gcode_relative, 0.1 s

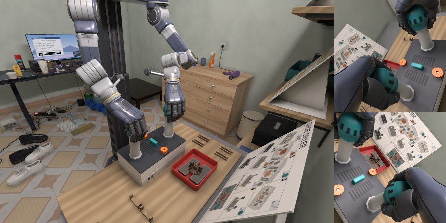R 478 -278 184, 2 1 -100, 91 42 3, 28, tips 15 24 124, 22 66 126, 4 68 126, -12 61 122, -28 62 109. L 480 -101 184, 2 -5 -100, -80 60 -4, 28, tips 16 -24 124, 21 -68 126, 4 -66 125, -12 -61 121, -28 -62 109. Base. Camera 864 -536 529, -59 65 -48, 73 69 4

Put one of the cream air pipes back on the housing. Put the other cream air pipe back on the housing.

T1 G91 G1 X0.3 Y0.2 Z-5.1 A0.0 B0.0 C0.0 S12.8
T2 G91 G1 X-0.4 Y-0.6 Z-5.0 A0.0 B0.0 C0.0 S13.5
